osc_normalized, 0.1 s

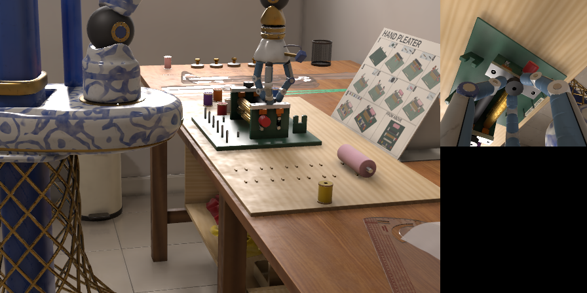R 450 44 928, 0 0 -100, -96 -26 0, 27, tips 0 -21 147, 22 8 147, -18 7 146. Base. Camera 296 -1751 1338, 2 96 -29, 100 -1 2

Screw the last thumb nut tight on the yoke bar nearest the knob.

[0.000, 0.000, 0.000, 0.000, 0.000, 0.000, 0.37, 0.000, -0.051, 0.000, 0.027, 0.025, 0.002, -0.043, 0.032, 0.003, 0.000, 0.000, 0.000]
